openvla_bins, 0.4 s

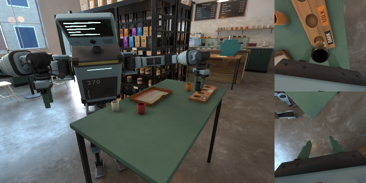R -435 56 711, 2 94 33, 35 31 -89, 60. L 444 -42 1034, 3 94 35, 32 32 -89, 47. Base. Camera 437, -3 -94 -34

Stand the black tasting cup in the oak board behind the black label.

128 128 128 128 128 128 139 133 146 136 128 128 128 86 128 128 128
